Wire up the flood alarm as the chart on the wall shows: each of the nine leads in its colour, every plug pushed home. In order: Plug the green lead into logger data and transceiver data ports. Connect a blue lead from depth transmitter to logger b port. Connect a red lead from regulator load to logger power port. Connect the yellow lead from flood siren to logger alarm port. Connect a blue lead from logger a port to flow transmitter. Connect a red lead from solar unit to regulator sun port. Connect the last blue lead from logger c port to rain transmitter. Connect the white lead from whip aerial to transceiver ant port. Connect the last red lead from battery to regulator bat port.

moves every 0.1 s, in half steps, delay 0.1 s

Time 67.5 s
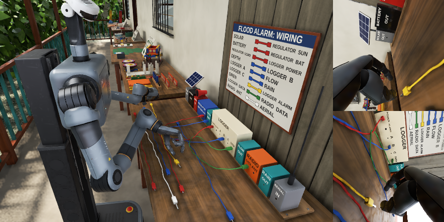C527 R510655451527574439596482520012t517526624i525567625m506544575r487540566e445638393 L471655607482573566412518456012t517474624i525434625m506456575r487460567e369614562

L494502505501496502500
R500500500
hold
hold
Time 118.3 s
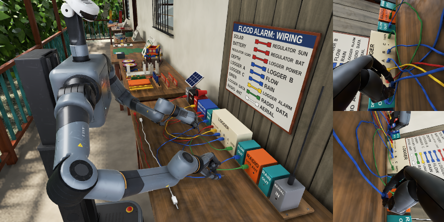C527 R550655413567574496525482595001t515534623i525559625m506545564r486543557e445591344 L539652505550573546421517559001t514466623i524442625m506455563r486457556e433630559

R577480461500480500500t505515495i499484493e568464515 L556484416500532500500
R576480464500480500500t504514496i499486494e563484522 L555484416500530500500
R572482465501482502500t505515495i499484493 L554484419498530501500
R563482470500484500500t504514496i499485495 L550486425498528501500
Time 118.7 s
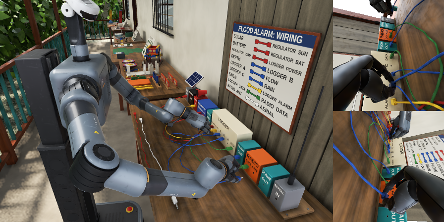C527 R566650404567574507511482598001t515534623i525559625m506545564r486543557e459584348 L552649486560573533437517575002t514466623i524442625m506455563r486457556e448627553

R551486477500486500500t504512497i499487496 L542488437497524499500
R538490483500490500500t504510497i499489496 L532490453497518499500
R527492488500494500500t503507498i499491497 L521492469498512501500
R513496494t503508498 L511496484
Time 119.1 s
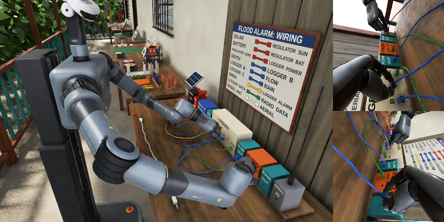C527 R578647399566574514500481598002t515533623i525559625m506545564r486543557e469584354 L562646471565573522451518585002t514466623i524442625m506455563r486457556e460621547

Ri499492497 Lt507486496i499514495
Lt506491498i499509497
R500498500 Lt506490498
Lt504490497
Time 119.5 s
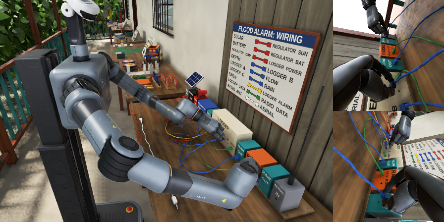C527 R580647398565574515499481598003t516533623i525559625m506545564r486543557e471584355 L564646469565574520453518587003t517467624i525441626m506455563r486457556e462620546

hold
L500500500
hold
R498500501 L500500500500502500500
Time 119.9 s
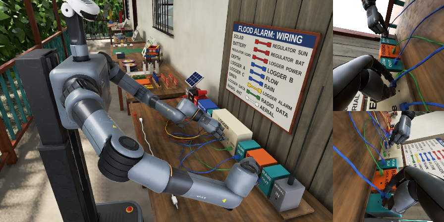C527 R580647398565574514499481598003t516533623i525559625m506545564r486543557e471584355 L564646469565574520453518586003t518468624i525441626m506455563r486457556e461620546

R500512500498500501500 L501512502500504500500t501489497
R503526501499500503500 L503526501500506500500
R503534503499502503500 L505536502500508500500
R504536505499502503500 L508536503500510500500
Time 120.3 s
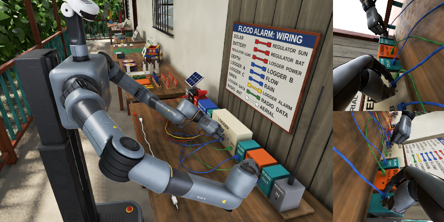C527 R580649398565575514500482598003t516533623i525559625m506545564r486543557e472586356 L564649469565574518456518588003t517467624i525441626m506455563r486457556e461620546

R510526502 L511526504
R513512505 L515512504
R513502505 L514504502
R512500503 L512500501
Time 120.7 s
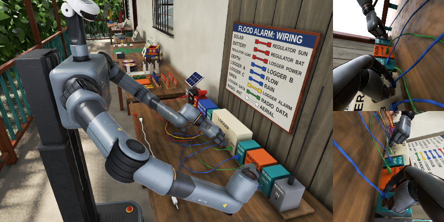C527 R582655399564576513501482598003t516533623i525559625m506545564r486543557e474589359 L566654470566574515459518590003t516467624i525441626m506455563r486457556e462620546

R512498501 L510498502
R508500503 L510498502
Rt501509498i499491497 Lt502489497i499511496
Rt501511497i499489496 Lt502487496i499513495
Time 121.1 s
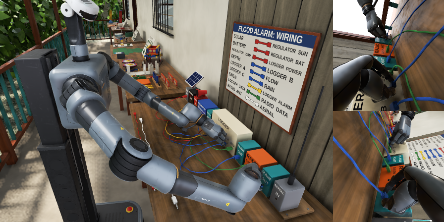C527 R584655400564576513501482598003t516533623i525559625m506545564r486543557e476590361 L568654470566574515460518590003t517467624i525441626m506455563r486457556e463619545

R504500500t502513496i499487495 Lt502485495i499515494
Rt502515495i499486494 Lt502483495i499516494
Rt503517495i499484494 Lt502481494i498517493
Rt503518494i498483493 Lt503480493i499519492
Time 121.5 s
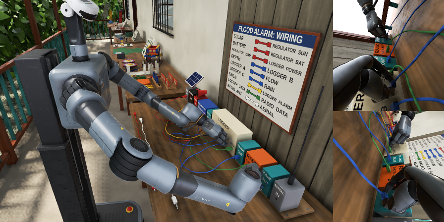C527 R584655400564576513501482598002t516533623i525559625m506545564r486543557e476590361 L569654470566574515459518590003t516467624i524442625m506455563r486457556e463619545

hold
R505502502500502500500t504523491i498477489 L505504502499500498500t504474490i498525488
R507502506500506500500t505526489i498474487 L508506503500500496500t505471489i498528486
R512502508502508499500t506527489i498473487 L511510506502498495500t506471488i498528485
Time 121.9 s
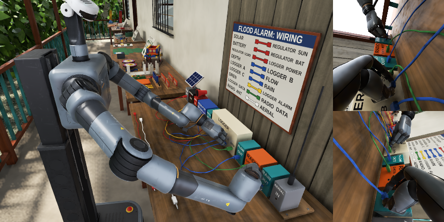C527 R585655399564576513501483598001t515534623i525558625m506545564r486543557e476590361 L569654470566573515459518590002t515466623i524442625m506455563r486457556e463619545

R517504508 L517510510
R519506509500502500500 L522508510499498498500
R524504509 L527506512
R526504508 L529506511500498500500
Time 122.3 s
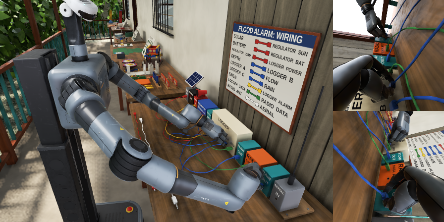C527 R586655400565576510505482598000t514534623i524558625m506545564r486543557e477591362 L569655470568572516459519589001t514466623i524442625m506455563r486457556e462621543

R523504507 L525508513
R519506509
L516508512
Lt506472488
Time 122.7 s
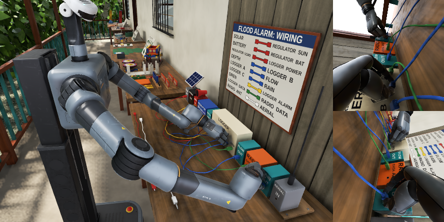C527 R587655401565576510505482598001t514534623i524557625m506545564r486543557e478591363 L571655471568572516459519589001t515465623i524442625m506455563r486457556e463620543

R513504505t505517494i499484493 L516506511t503483494i498518492
R508502503t501503499i500497499 L510504507t501497499i500503499
R503500503t500499500i500501500 L503502503t500501500i500499500
R500500500t500499500i500502500 L501500502t500502500i500499500
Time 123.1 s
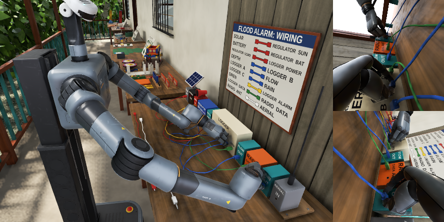C527 R587655401565576510505482598002t514533623i524558625m506545564r486543557e478591363 L571655471568572516459519589001t514465623i525441625m506455563r486457556e463620543

R497498497t500499500i500502500 L499498498t500502500i500499499
R493494499t500499500i500503500 L497494499t500503500i500499499
R490488498t501495500i500507500m500499503r500499503 L492486497t501507500i501495499m500501503r500501503
R487476495t503494500m500499507r500498506 L484472494i501494500m500502507r500502506
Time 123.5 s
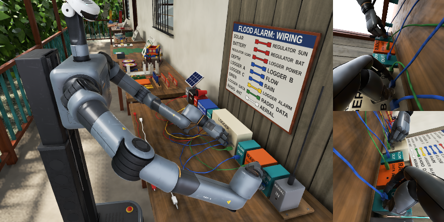C527 R587655401565576510505482598006t513530623i525560625m506545564r486543557e477590361 L571655471568572517458519589005t514468623i525438625m506455563r486457556e462621543

R477466493500502500500t503496500m500498507r500498507 L471460498500498500500t502504500i500496500m500502507r500502507
R464458492500504500500t502499500m500500506r500499506 L452454510500492500500i500499500m500501507r500501506e483502532
R454462494500510500500t501501500m500501505r500500504 L435462527500484500500i500501500m500500505r500500504
R447478500500520500500 L425486547500474500500t501500501m500499504r500500503
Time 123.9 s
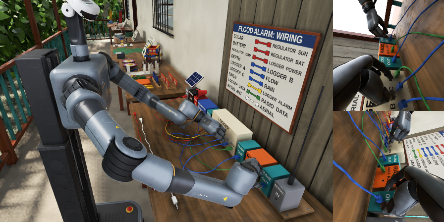C527 R582648399565576509507482598013t516525623i525566625m506543571r487540564e471585355 L565647471568571518456519588012t516474623i525432625m506457571r487460564e460621548

R442494502500528500500 L420502562500466500500
R441504505500530500500m500500501r500500501 L418508567501462502500
R443508504499532498500 L418510565501462502500
R444510501499532498500 L419512565500462500500
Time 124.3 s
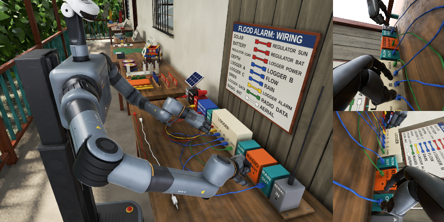C527 R570646399565576497525483595013t517526623i525567625m506544574r487541566e459580347 L547646483562572533438519576013t517474624i525433625m506456575r487460566e446628553

R443510499500532500500 L419510565500462500500
R444510501500532500500 L419510565501462502500e430516510
R442510502499532498500 L419510565501460502500e430512510
R444508501499532498500 L419512565503462501500
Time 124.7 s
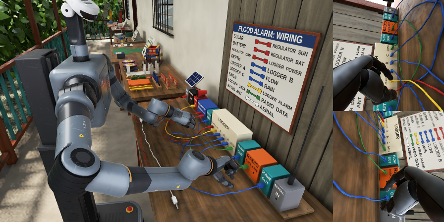C527 R555648398562575479550483585013t517526623i525567625m506544575r487541567e443586342 L527648499548572549417519553012t517474624i525433625m506456575r487460567e425634556

R444508501500534500500 L418512565503462501500
R444508501500534500500 L418510565500462500500
R443510499497532499500 L420510566500462500500
R444510501497532499500 L420510566501462502500
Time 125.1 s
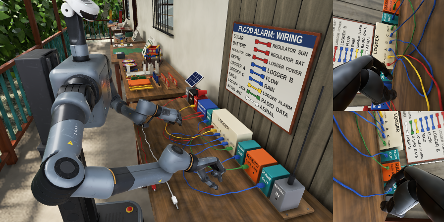C527 R544650398557575466567482572013t517526623i525567625m506544575r487541567e437589342 L510650511536572559407520532012t517474624i525433625m506456575r487460567e413634557

R444510501498532501500 L419512565501462502500e435488507
R444510501500532500500 L419512565501462502500
R444510501500534500500 L420510566503462501500
R443510499498534501500 L420510566503462501500
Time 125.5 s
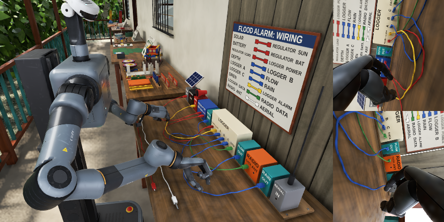C527 R531652397547575453582482554013t517526623i525567625m506544575r487541567e431595343 L492652525518573566402519505012t517474624i525433625m506456575r487460567e397631558

R443510499498532501500 L420510566501464502500
R444510501498532501500 L418510567501462502500
R444510501498532501500 L422510566501464502500e440466507
R445510500498532501500 L428510561500466500500e437466497
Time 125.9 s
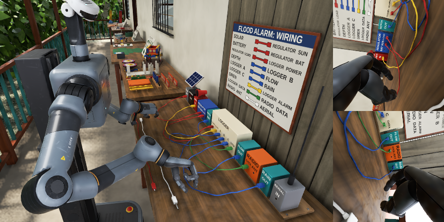C527 R518653396534575443593482532013t517526623i525567625m506544575r487541567e425603346 L474653540499573569404519479012t517474624i525433625m506456575r487460567e382625559

R448512501498530501500 L437508555500470500500e433472477
R457510502500526500500 L449506543501476502500e447478475
R470506500500518500500 L466504526503484501500
R485504500498510501500 L485504511
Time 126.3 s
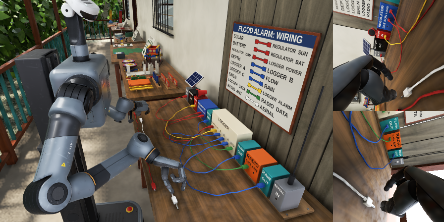C527 R507655396521574436598482511013t517526623i525567625m506544575r487541567e421612351 L459655551485573567411519459012t517474624i525433625m506456575r487460567e369619557

L497502503
hold
hold
R500516500 L499518498500498500500
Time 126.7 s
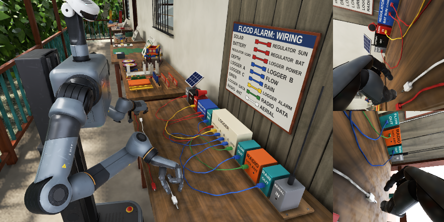C527 R505656396518574435598482507013t517526623i525567625m506544575r487541567e420614353 L457655552482572567412519456012t517474624i525433625m506456575r487460567e368618556

R500532500 L501534497498496501500
R500540500 L502542499499496503500
R500540500 L502540499
R500532500 L499534498
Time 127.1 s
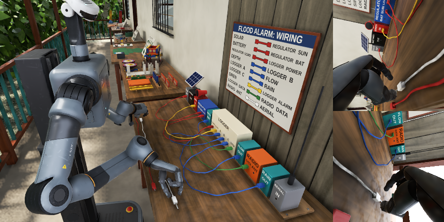C527 R505661396518574435598483507013t517526623i525567625m506544575r487541567e420615354 L457661552480572566413518454012t517474624i525433625m506456575r487460567e369620554

R500524500 L499524498
R500512500 L500512500
hold
Rt502499501 Lt502501500
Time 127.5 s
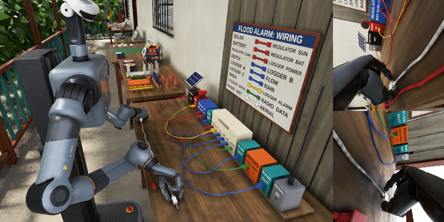C527 R505666396518574435598482507012t515527623i525567625m506544575r487541567e420616355 L457666552480572566413518454012t515473624i525433625m506456575r487460567e369621554

Lt503502500
Rt503501501i500497500 L499506503t503497500i500502500
Rt502504500i499495500 Lt502496500i499504500
Rt502504500 Li499505500
R501506497t502505500i500495500 Lt502495500i499505500
